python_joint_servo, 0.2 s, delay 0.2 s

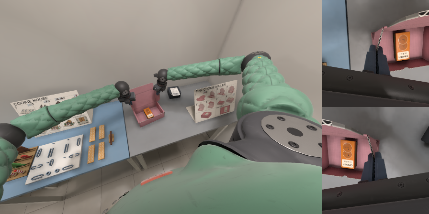R joints 76 63 -98 111 68 -60 35, 732 -348 193, 24 11 -97, 31 -95 -3, 2. L joints 70 22 -90 101 57 -77 61, 734 -105 195, 23 -12 -97, -35 -94 3, 2. Torso joints 924. Base. Head -29 50. Camera 132 -42 828, 55 -31 -77, -49 -87 0
right.servo_j([1.322, 1.101, -1.703, 1.933, 1.191, -1.047, 0.618])
right.gripper.move(0.002)
left.servo_j([1.214, 0.377, -1.564, 1.763, 1.002, -1.352, 1.071])
left.gripper.move(0.002)
torso.move(0.924)
base.move(0.000, 0.000, 0.000)
head.move(-0.507, 0.874)

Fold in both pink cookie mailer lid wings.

right.servo_j([1.322, 1.061, -1.705, 1.956, 1.094, -1.142, 0.996])
right.gripper.move(0.000)
left.servo_j([1.203, 0.318, -1.557, 1.731, 0.962, -1.467, 1.374])
left.gripper.move(0.000)
torso.move(0.923)
